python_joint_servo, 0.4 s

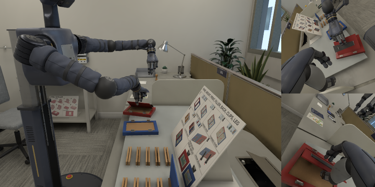R joints 62 1 -91 80 58 -35 6, 444 234 112, 5 21 -98, 21 96 21, 32, tips 15 23 124, 24 70 125, 6 70 125, -10 40 63, -22 40 57. L joints 72 71 -68 72 119 -87 -80, 504 444 266, 0 0 -100, -16 99 0, 32, tips 15 -23 124, 24 -70 125, 7 -71 126, -10 -40 66, -21 -39 59. Torso joints 727. Base. Camera 600 -990 541, -11 95 -29, 99 11 -1
right.servo_j([1.087, 0.012, -1.594, 1.393, 1.020, -0.607, 0.098])
right.gripper.move(0.032)
right.move_thumb(0.015, 0.023, 0.124)
right.move_index(0.024, 0.070, 0.125)
right.move_middle(0.006, 0.070, 0.125)
right.move_ring(-0.010, 0.040, 0.063)
right.move_little(-0.022, 0.040, 0.057)
left.servo_j([1.257, 1.238, -1.182, 1.261, 2.085, -1.518, -1.405])
left.gripper.move(0.032)
left.move_thumb(0.015, -0.023, 0.124)
left.move_index(0.024, -0.070, 0.125)
left.move_middle(0.007, -0.071, 0.126)
left.move_ring(-0.010, -0.040, 0.066)
left.move_little(-0.021, -0.039, 0.059)
torso.move(0.727)
base.move(0.000, 0.000, 0.000)

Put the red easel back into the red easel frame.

right.servo_j([1.031, 0.045, -1.625, 1.368, 1.025, -0.541, 0.032])
right.gripper.move(0.045)
right.move_thumb(0.015, 0.015, 0.124)
right.move_index(0.024, 0.077, 0.125)
right.move_middle(0.006, 0.078, 0.125)
right.move_ring(-0.010, 0.040, 0.066)
right.move_little(-0.022, 0.040, 0.059)
